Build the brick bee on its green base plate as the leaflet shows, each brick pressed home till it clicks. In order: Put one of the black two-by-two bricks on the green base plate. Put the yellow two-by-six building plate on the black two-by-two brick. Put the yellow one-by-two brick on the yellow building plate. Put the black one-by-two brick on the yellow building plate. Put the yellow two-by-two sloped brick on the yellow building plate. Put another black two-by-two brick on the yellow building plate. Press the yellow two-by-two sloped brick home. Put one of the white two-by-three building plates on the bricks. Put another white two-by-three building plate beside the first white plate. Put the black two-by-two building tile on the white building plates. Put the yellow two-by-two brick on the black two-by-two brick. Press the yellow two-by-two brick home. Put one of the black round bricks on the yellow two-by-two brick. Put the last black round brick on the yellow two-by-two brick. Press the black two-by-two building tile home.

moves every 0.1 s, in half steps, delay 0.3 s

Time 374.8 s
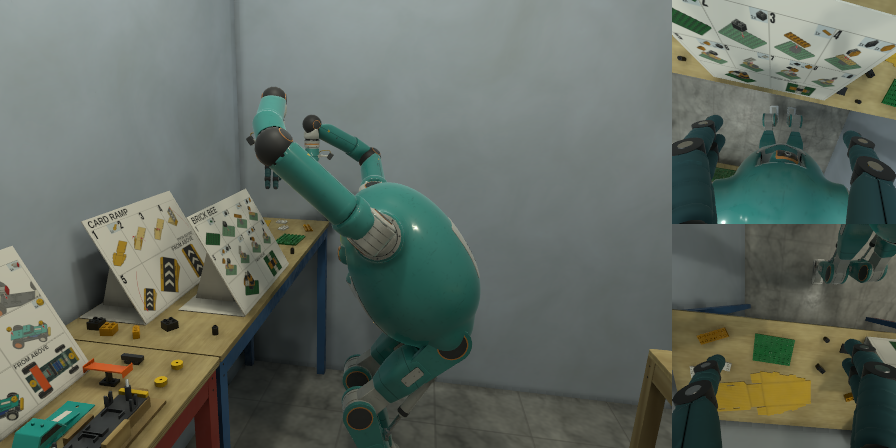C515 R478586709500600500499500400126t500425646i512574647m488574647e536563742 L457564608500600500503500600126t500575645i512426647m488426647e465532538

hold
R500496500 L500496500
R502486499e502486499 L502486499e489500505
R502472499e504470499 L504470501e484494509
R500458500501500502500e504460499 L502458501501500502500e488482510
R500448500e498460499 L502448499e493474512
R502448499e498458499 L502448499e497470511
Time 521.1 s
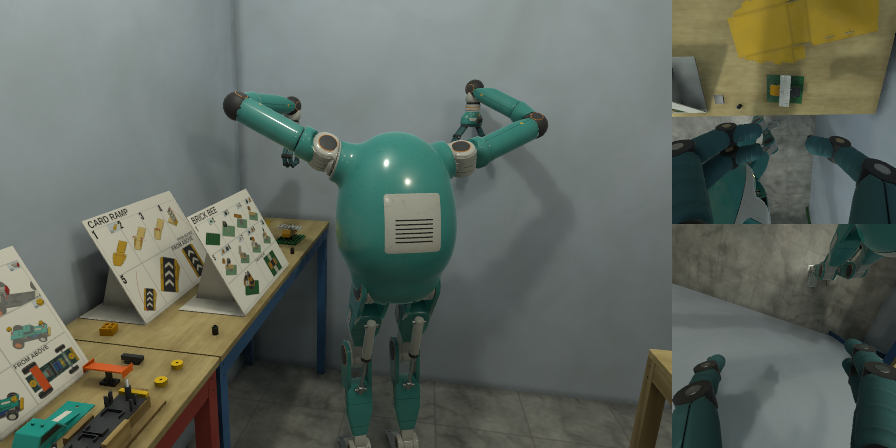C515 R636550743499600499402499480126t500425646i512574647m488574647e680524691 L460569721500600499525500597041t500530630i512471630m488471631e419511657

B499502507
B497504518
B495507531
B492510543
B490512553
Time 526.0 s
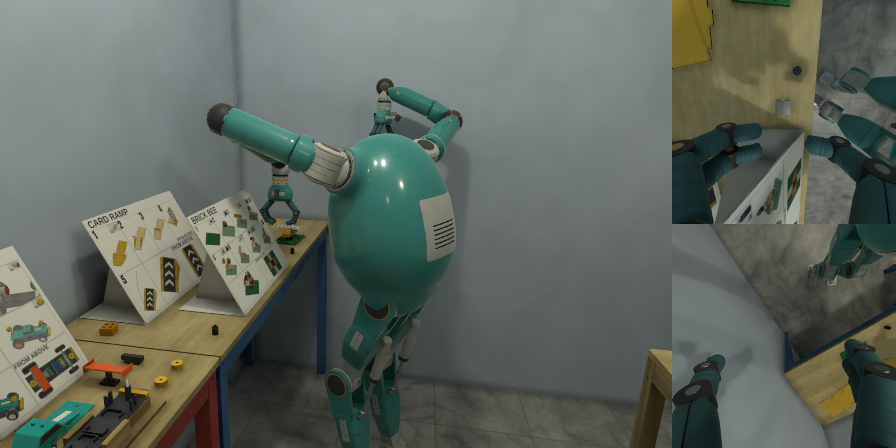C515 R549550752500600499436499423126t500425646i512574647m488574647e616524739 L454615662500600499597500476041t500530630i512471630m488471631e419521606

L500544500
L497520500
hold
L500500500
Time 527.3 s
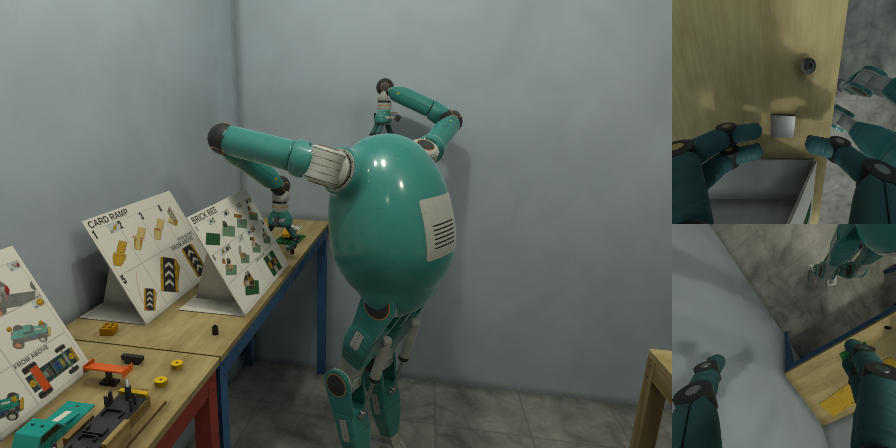C515 R549550752500600499436499423126t500425646i512574647m488574647e616524739 L454637662500600500597500476041t500530630i512471630m488471631e417534613

L500524500
L500516500
L500510500
L500506500
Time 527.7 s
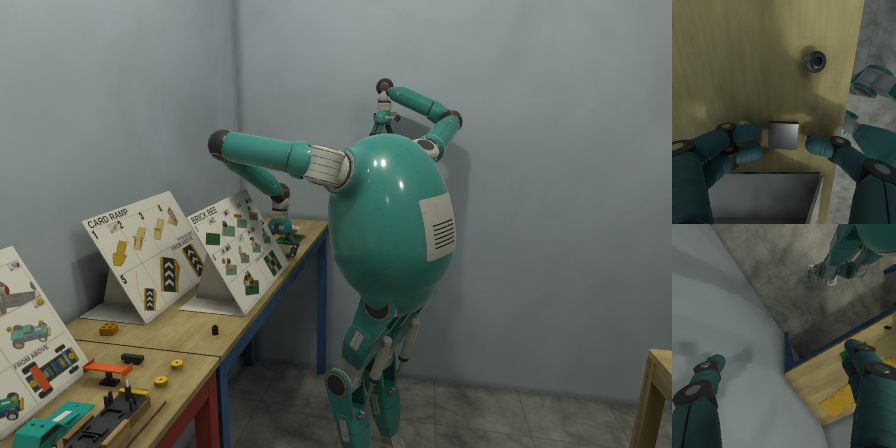C515 R549550752500600499436499423126t500425646i512574647m488574647e616525739 L454644662500600500597500476041t500530630i512471630m488471631e417539615

hold
hold
Lt500495500i500505500m500505500
hold
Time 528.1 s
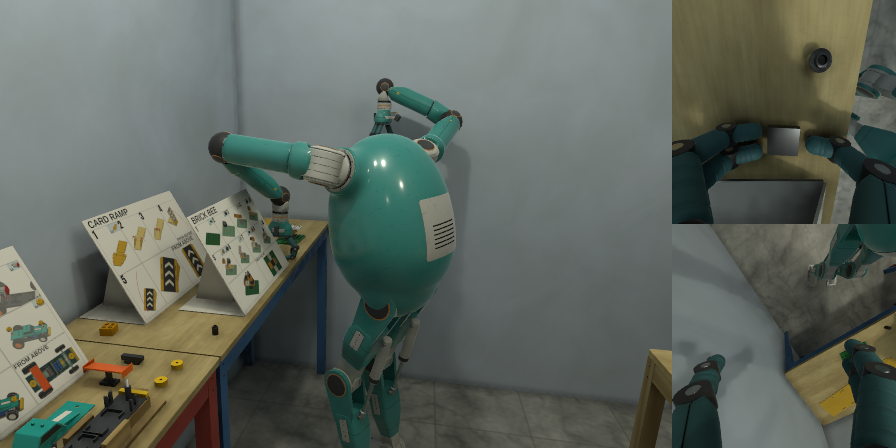C515 R549550752500600499436499423126t500425646i512574647m488574647e616525739 L454645662500600500597500476041t500530630i512471630m488471631e417541616

Li500505500m500505500
Lt500497500i500505500m500505500
Li500505500m500505500
Lt500498499i500505500m500505500
Lt500502499i500502500m500502500
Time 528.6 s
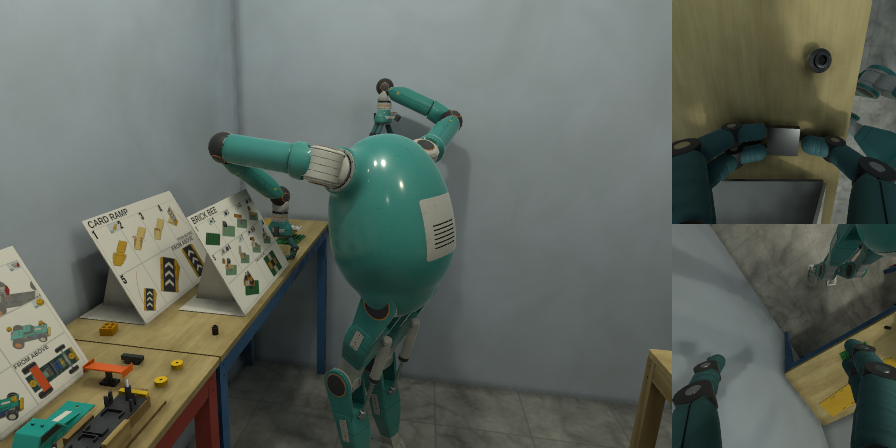C515 R549550752500600499436499423126t500425646i512574647m488574647e616525739 L454645662500600500597500476032t500525630i512476630m488476631e417541616

Lt500500498m500501499
Lt500497499i500501499m500502499
Lt500495498i500503498m500503498
L500498500
L500496500t500497499i500503499m500503499
L500492500t500497500i500502500
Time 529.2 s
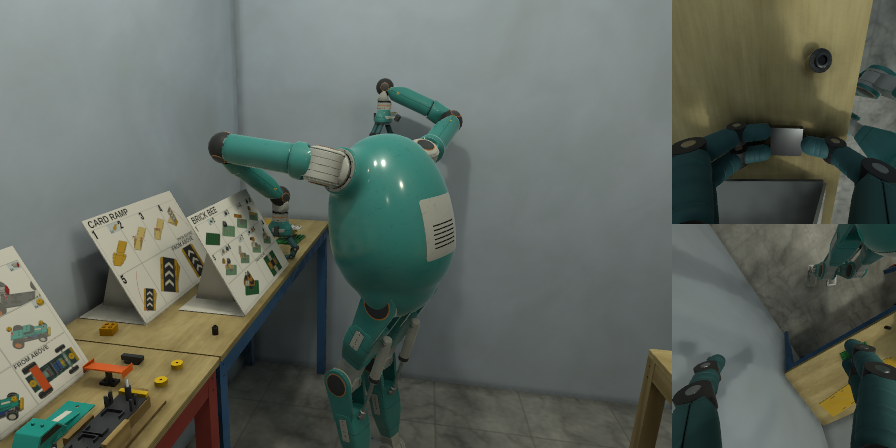C515 R549550752500600499436499423126t500425646i512574647m488574647e616525739 L454645662500600500597500476028t500524629i512480630m488480630e417541616

L500488500
L500482500t500496499i500503499m500503499
L500476500t500495498i500504499m500504499
L500472500m500505499e502474494
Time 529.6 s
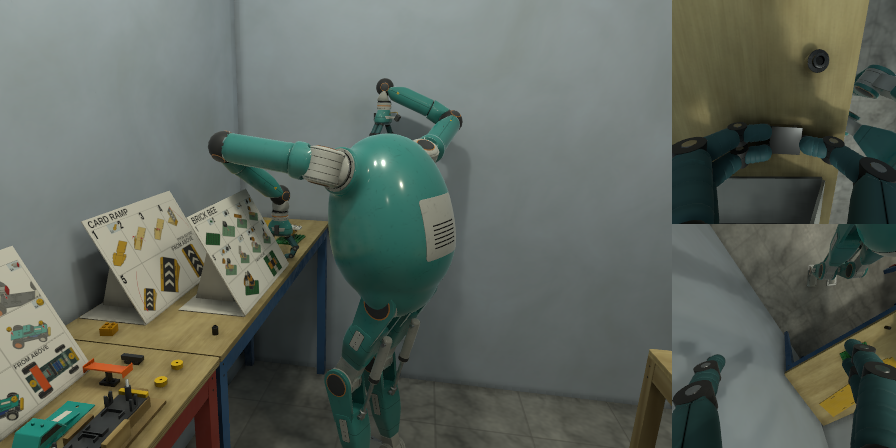C515 R549550752500600499436499423126t500425646i512574647m488574647e616525739 L454644662500600500597500476026t500523629i512481630m488481630e417540615

L500472500t500494498
L500478500i500505499
hold
hold
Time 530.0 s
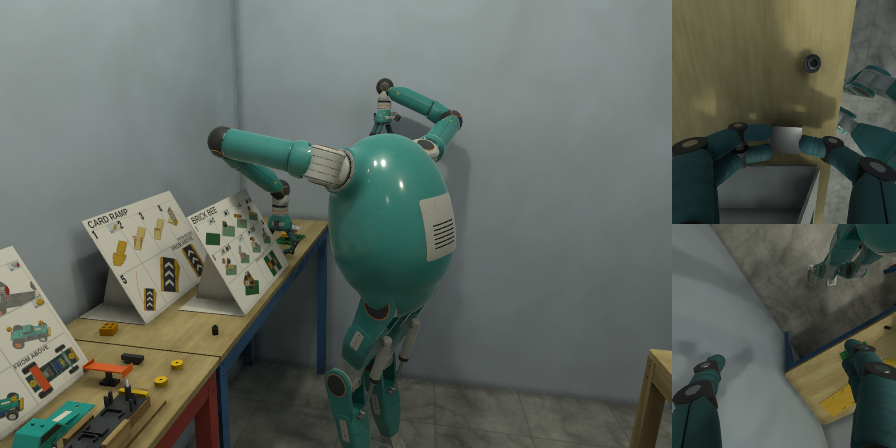C515 R549550752500600499436499423126t500425646i512574647m488574647e616524739 L454639662500600500597500476025t500523630i512481630m488481631e417536614

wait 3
L500500503
hold
hold
L499500502
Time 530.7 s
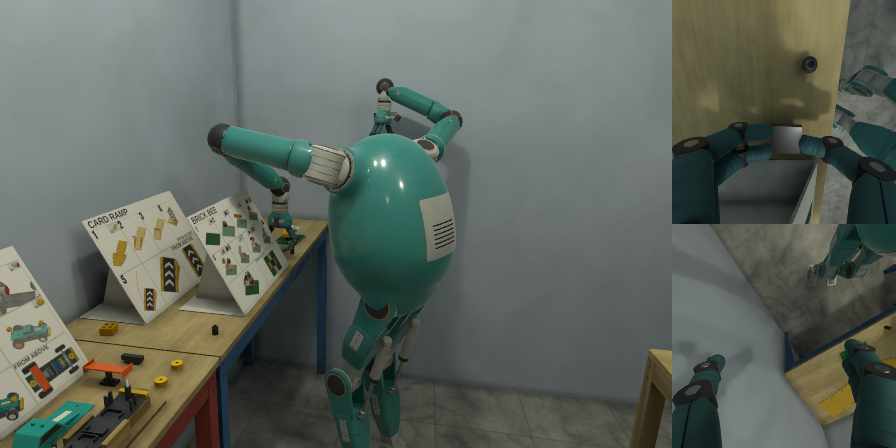C515 R549550752500600499436499423126t500425646i512574647m488574647e616524739 L454637662500600500597500476025t500523630i512481631m488481631e417534613

hold
L500500503
L501496516500490500500
L501492533500476500500
L501488554500458500500
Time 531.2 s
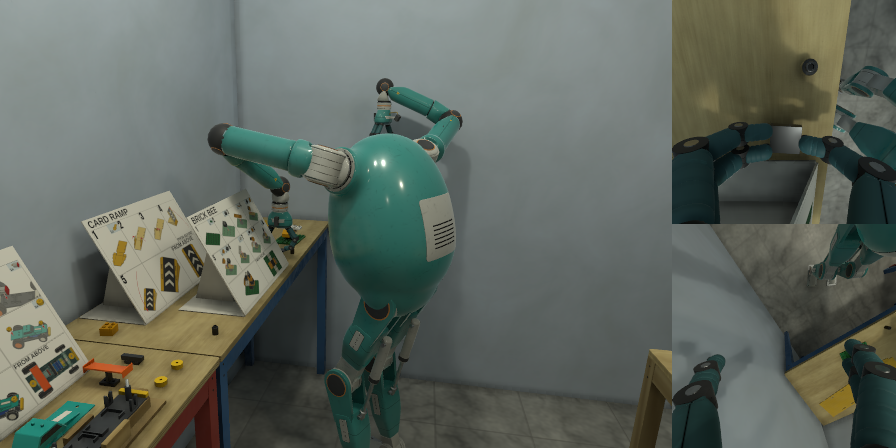C515 R549550752500600499436499423126t500425646i512574647m488574647e616524739 L454637662500600500597500476025t500523630i512481631m488481631e417534614

L501484572500446500500
L503480583500438500500e524498553
L504478588500434500500e531498561
L504478588500434500500
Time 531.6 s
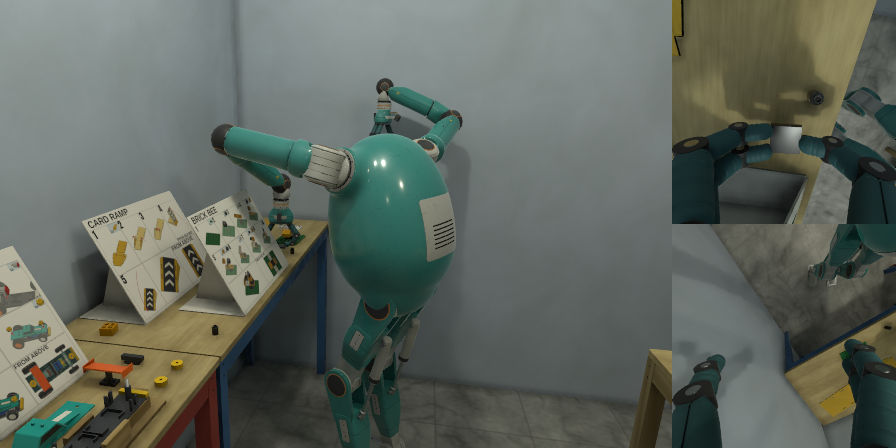C515 R549550752500600499436499423126t500425646i512574647m488574647e616524739 L454635671500600500600500498025t500523630i512481631m488481631e419535618

L504478588500434500500
L502478587500434500500
L502478587500434500500
L502480587500434500500
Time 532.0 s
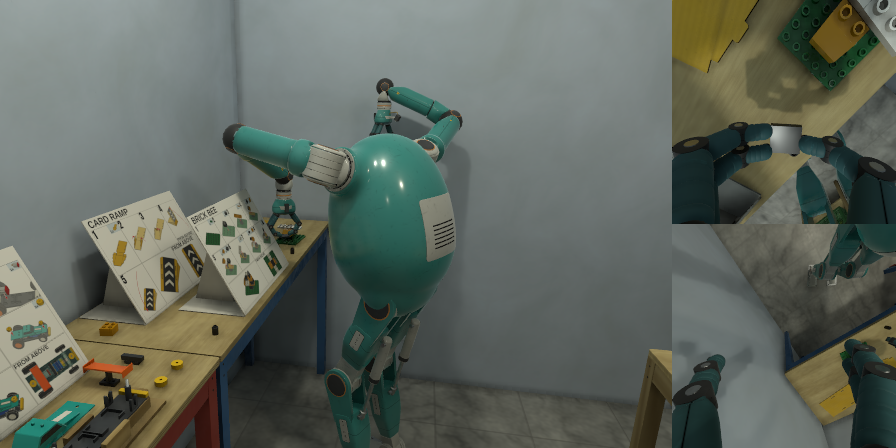C515 R549550752500600499436499423126t500425646i512574647m488574647e616524739 L455631690501600499589500545025t500523630i512481631m488481631e425535630

L502480587500436500500
L503484583500438500500
L503490576502444501500
L501506547502464501500
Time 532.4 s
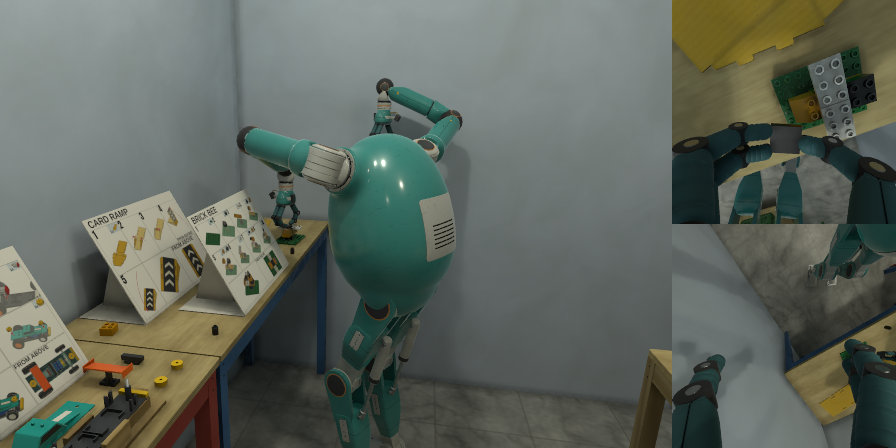C515 R549550752500600499436499423126t500425646i512574647m488574647e616524739 L456626711502600498552501585025t500523630i512481631m488481631e436538645

L501518520502486501500
L498516506502496501500
L499508502
hold
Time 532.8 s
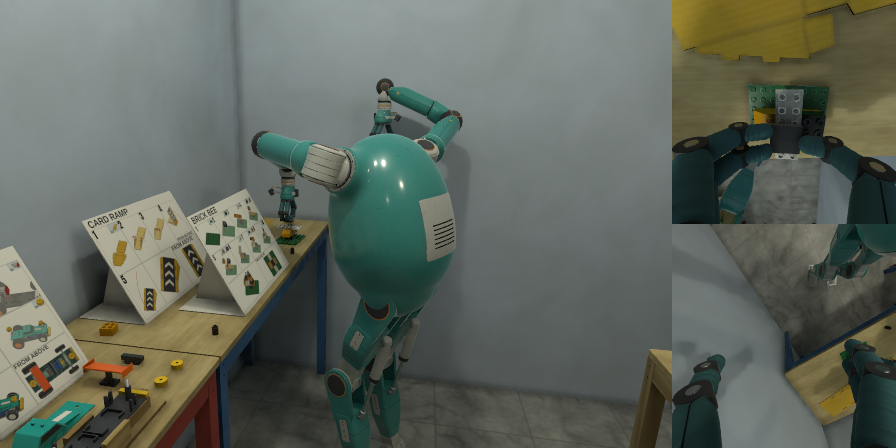C515 R549550752500600499436499423126t500425646i512574647m488574647e616524739 L456626721502600498527501596025t500523630i512481631m488481631e443542652

L500502500500500500500
Li500505497
hold
hold
